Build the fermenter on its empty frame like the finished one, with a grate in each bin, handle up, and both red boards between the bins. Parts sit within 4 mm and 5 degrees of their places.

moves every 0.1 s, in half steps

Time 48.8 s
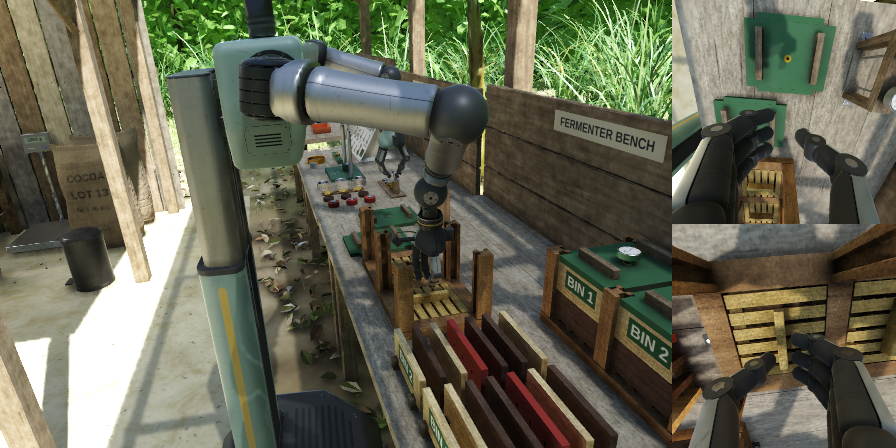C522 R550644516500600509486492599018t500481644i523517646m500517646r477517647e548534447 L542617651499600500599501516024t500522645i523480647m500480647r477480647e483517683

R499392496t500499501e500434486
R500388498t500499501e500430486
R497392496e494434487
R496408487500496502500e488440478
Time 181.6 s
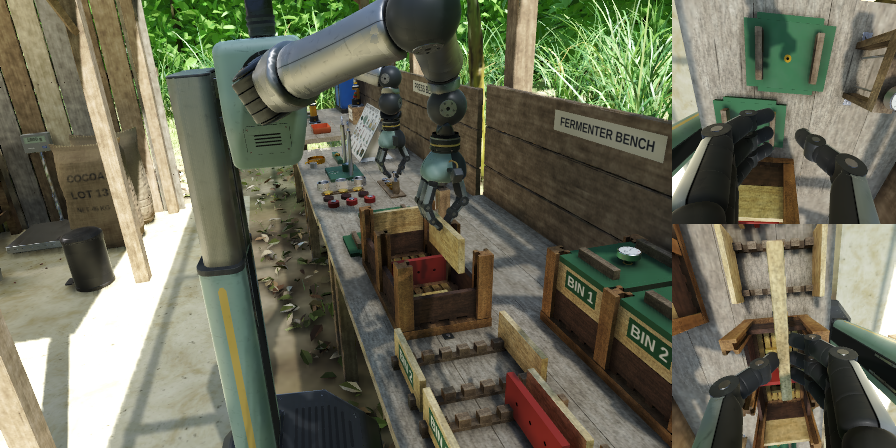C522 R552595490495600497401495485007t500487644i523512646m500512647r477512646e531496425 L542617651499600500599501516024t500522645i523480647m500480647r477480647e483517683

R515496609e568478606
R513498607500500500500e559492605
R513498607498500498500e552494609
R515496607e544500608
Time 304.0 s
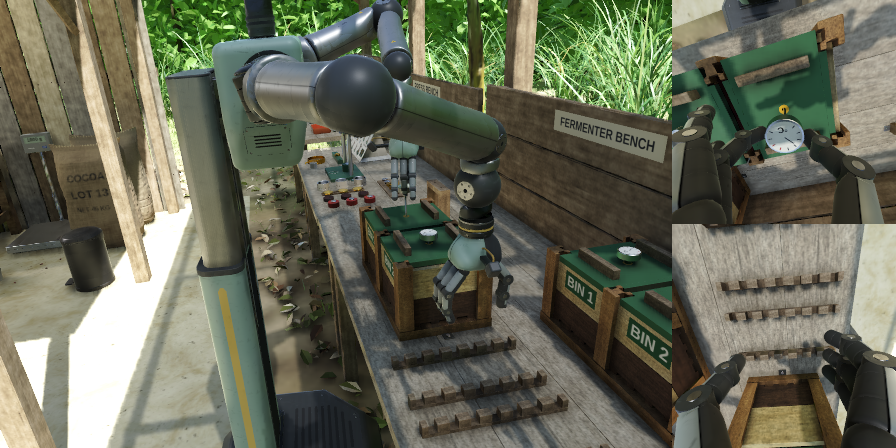C522 R557622442500600500401500485089t500445645i523553646m500553647r477553647e506518402 L541602564500600499518501598038t500529645i523417643m500474647r477422645e540494627

L498566502e520548486
L498548502
L496530501
L496518503
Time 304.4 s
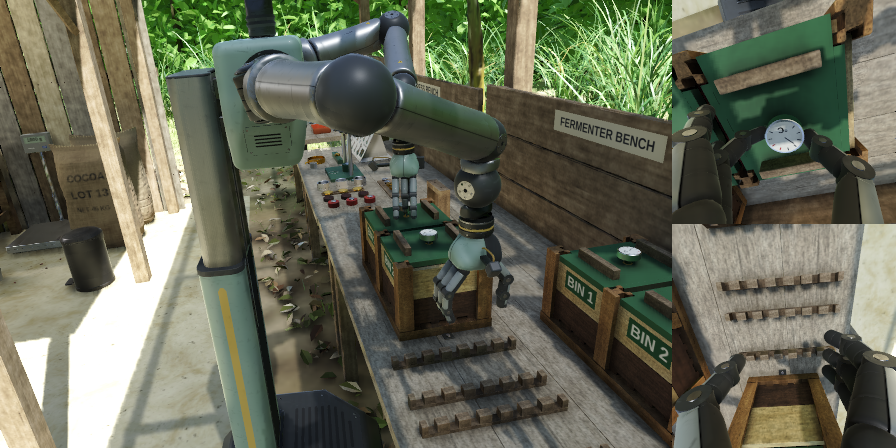C522 R557622442500600500401500485089t500445645i523553646m500553647r477553647e506518402 L541616564501600499517501598038t500529645i523417643m500474647r477422645e543502625

L498512502
L498506502
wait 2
Lt500493499m500510498
L496498501t500501500m500501500
Lm500499500
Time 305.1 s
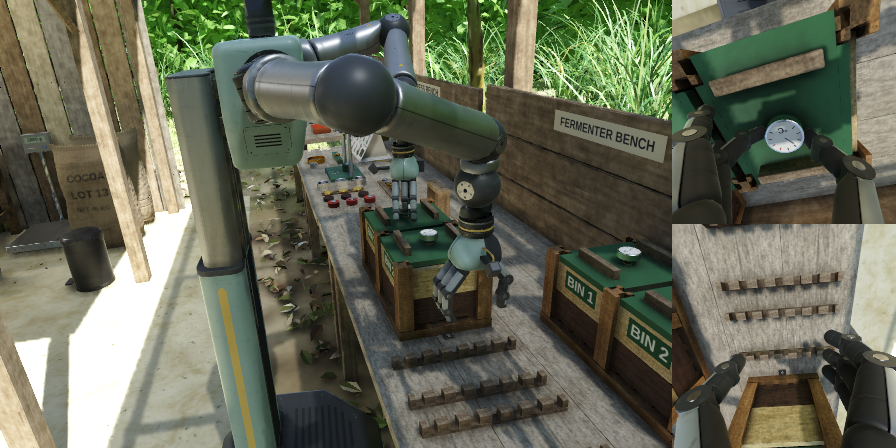C522 R557622442500600500401500485089t500445645i523553646m500553647r477553647e506518402 L541617564501600499517501598041t500531645i523417643m500472647r477422645e543504625

hold
L498500502t500501500m500499500
L498496502t500499500m500501500
L496480503t500503500m500497500
L497460505t500508500i500492495m500492500r500490495
L498440521t500512500i500488492m500487500r500486492
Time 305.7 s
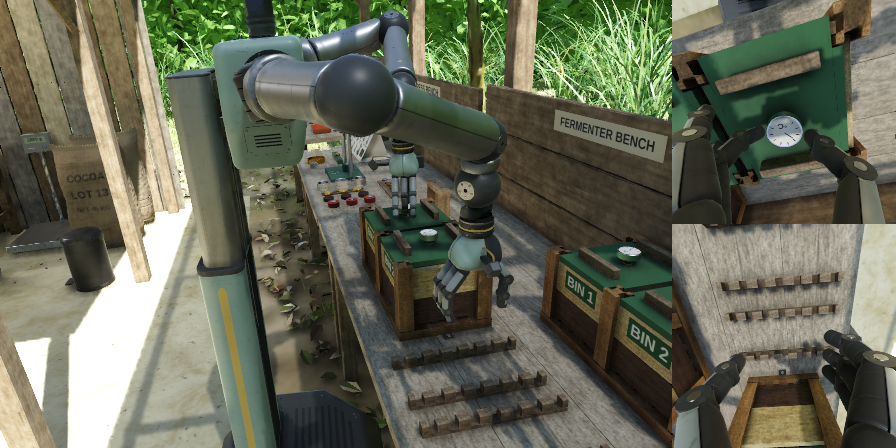C522 R557622442500600500401500485089t500445645i523553646m500553647r477553647e506518402 L541614564501600499517501598044t500532645i523417643m500470647r477422645e542501626

L497430541t500512500i500487492m500488500r500486492e464448549
L498442571t500512500i500488491m500488500r500487491e451456570
L499460596t500512500i500491493m500489500r500489492
L499470608502500502500t500512500i500493494m500489500r500491493
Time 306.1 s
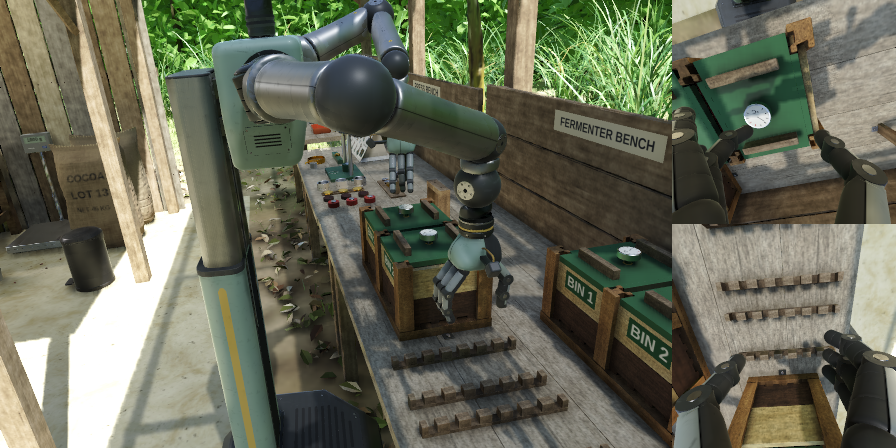C522 R557622442500600500401500485089t500445645i523553646m500553647r477553647e506518402 L541601577501600499517501598074t500547645i523402633m500455647r477404634e532492642

L499474610t500508500r500494495
L498476604e425498580
L498480592e429500567
L498484569502498500500
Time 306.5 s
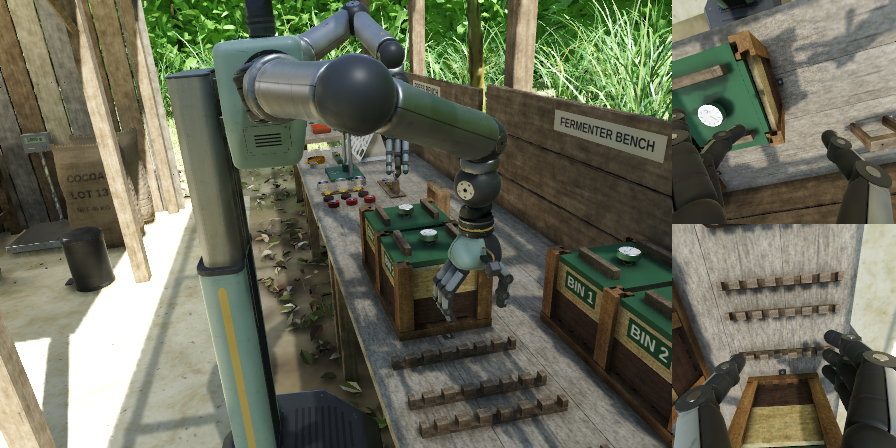C522 R557622442500600500401500485089t500445645i523553646m500553647r477553647e506518402 L541596599500600499518501598088t500554645i523398629m500448647r477398629e515492661

L498488545
L498494523
L499498508
hold
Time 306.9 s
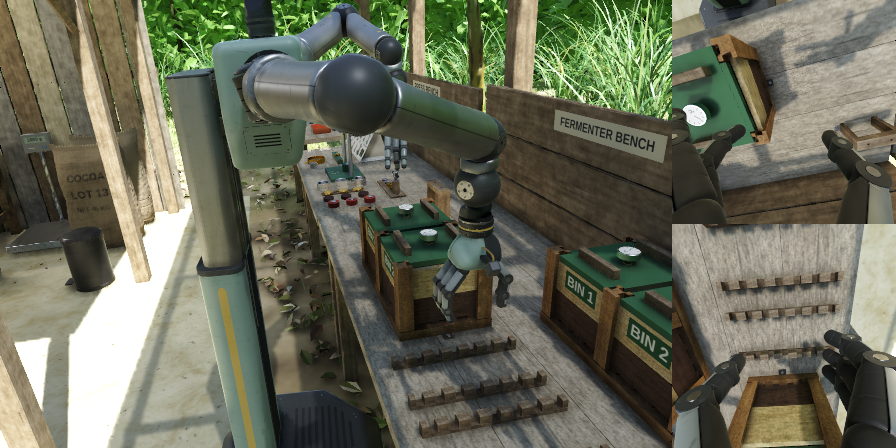C522 R557622442500600500401500485089t500445645i523553646m500553647r477553647e506518402 L541595606501600500517500599089t500554645i523398629m500447647r477398629e510493665

L498498500
hold
hold
hold
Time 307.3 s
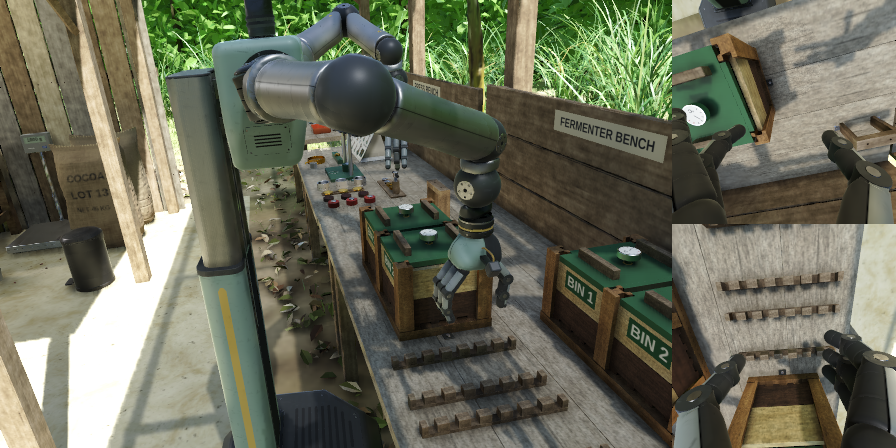C522 R557622442500600500401500485089t500445645i523553646m500553647r477553647e506518402 L541595606500600500517500599089t500554645i523398629m500447647r477398629e510493665

hold
hold
hold
L498500500
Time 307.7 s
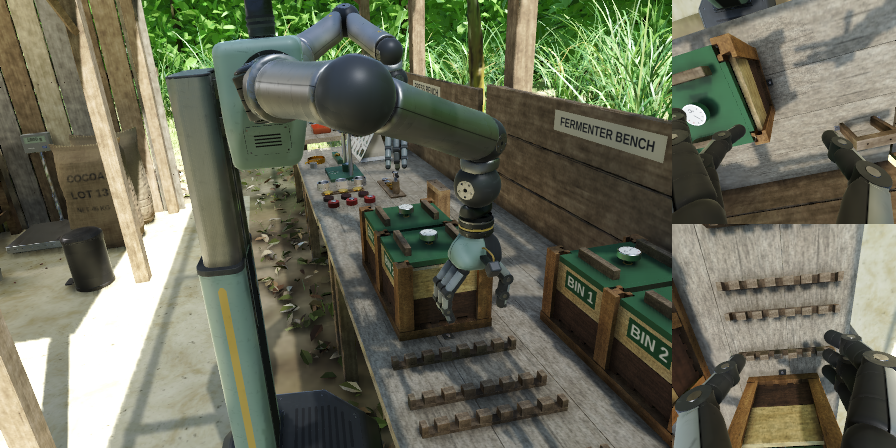C522 R557622442500600500401500485089t500445645i523553646m500553647r477553647e506518402 L542595606501600500517500599089t500554645i523398629m500447647r477398629e510493665

hold
hold
L498498500
hold
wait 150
done
